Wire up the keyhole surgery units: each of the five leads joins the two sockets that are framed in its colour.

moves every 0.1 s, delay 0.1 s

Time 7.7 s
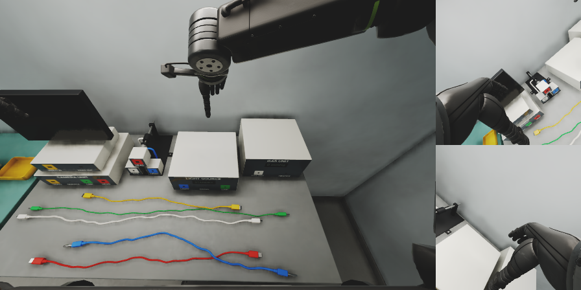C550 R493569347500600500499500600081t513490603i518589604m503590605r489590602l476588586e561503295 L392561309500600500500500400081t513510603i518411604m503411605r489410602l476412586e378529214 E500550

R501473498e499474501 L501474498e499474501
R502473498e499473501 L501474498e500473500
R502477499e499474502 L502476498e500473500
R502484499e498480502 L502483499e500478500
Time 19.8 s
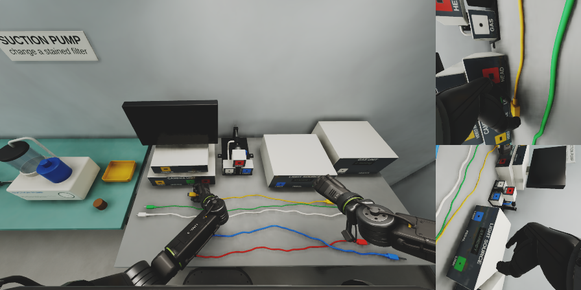C550 R592635318549565559423500564018t513518604i513561606m505536563r492534556l482533550e629557237 L473682330425564514482500402018t513482604i513440605m505464562r492466556l482467550e453628247 E500550

Lt500496500i500505500
L499501499t500496500i500505500
Lt499496500i500506500
Lt500496500i501506500
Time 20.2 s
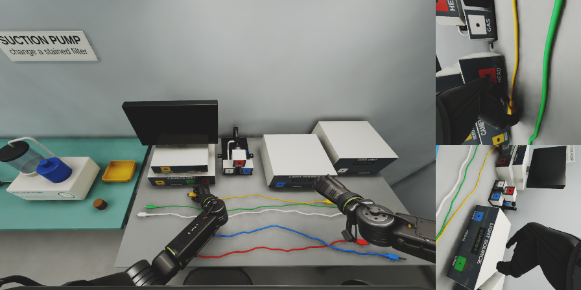C550 R592635318549565559423500564018t513518604i513561606m505536563r492534556l482533550e629557237 L473683330425564514482500402009t513477604i513446606m505464563r492466556l482467550e454628248 E500550

Lt500499499i500503499
Lt501491497i502510496m500500499r500500498
Lt502483494i503517493m500500497l501500498
Lt503478492i504521491r500500497
